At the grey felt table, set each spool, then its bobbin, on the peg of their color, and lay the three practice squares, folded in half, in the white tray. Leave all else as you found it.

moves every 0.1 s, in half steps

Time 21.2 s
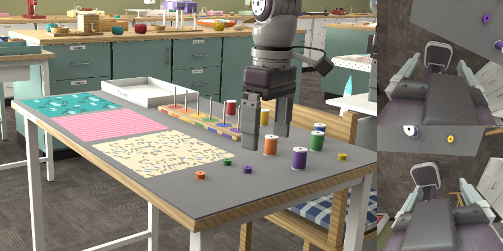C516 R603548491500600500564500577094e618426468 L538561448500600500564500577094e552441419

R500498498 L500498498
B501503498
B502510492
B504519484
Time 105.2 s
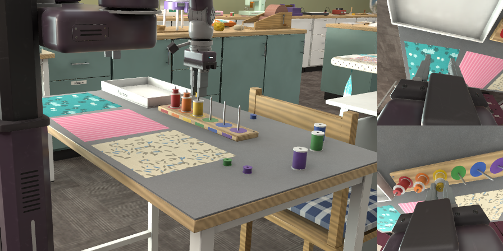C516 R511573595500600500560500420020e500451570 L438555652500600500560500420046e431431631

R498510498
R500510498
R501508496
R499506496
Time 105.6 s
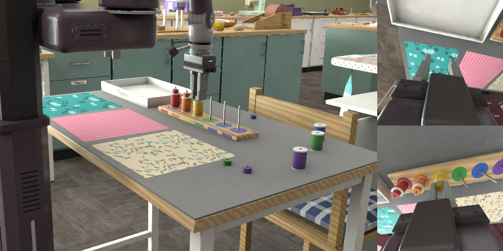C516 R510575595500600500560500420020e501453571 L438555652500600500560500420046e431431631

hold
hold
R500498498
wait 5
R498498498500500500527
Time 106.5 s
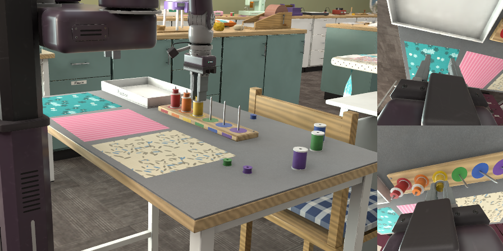C516 R511575595500600500560500420020e501453571 L438555652500600500560500420046e431431631

hold
hold
hold
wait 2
R501492496
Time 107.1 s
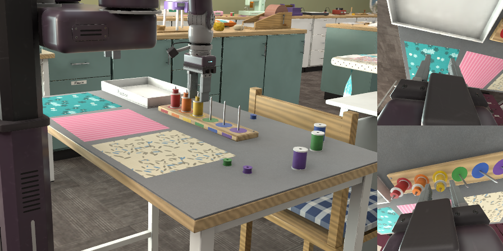C516 R510575595500600500560500420047e500453571 L438555652500600500560500420046e431431631

R501480496
R503462495
R511444488
R527446473
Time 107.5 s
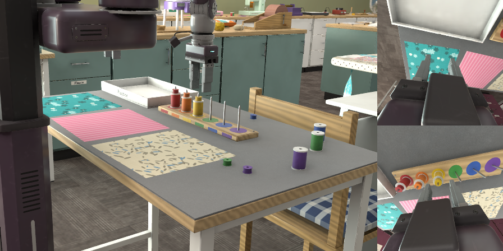C516 R512566593500600501560500420047e500447568 L438555652500600500560500420046e431431631

R549468456
R564490445
R569498440
R569500440
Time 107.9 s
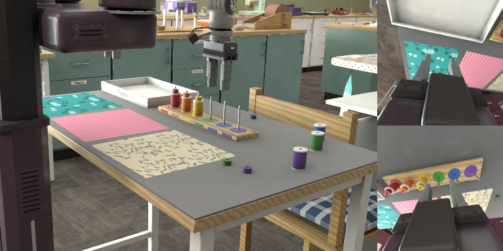C516 R526564582500600501560501420047e509442560 L438555652500600500560500420046e431431631

R567500437
R567500437
R569500438
R569500440
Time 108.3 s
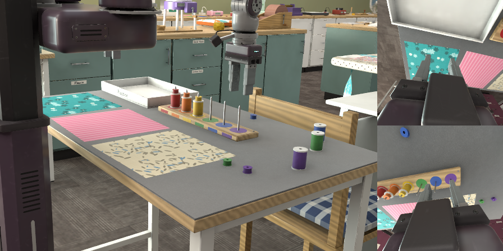C516 R541564569500600501560501420047e520443551 L438555652500600500560500420046e431431631

R569500440
R569500440
R569500438
R569500438
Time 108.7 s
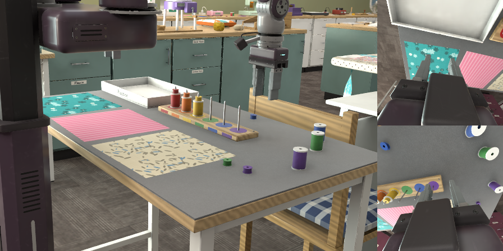C516 R556564557499600500560501420047e529444541 L438555652500600500560500420046e431431631

R569500440
R569500440
R569500440
R569502440
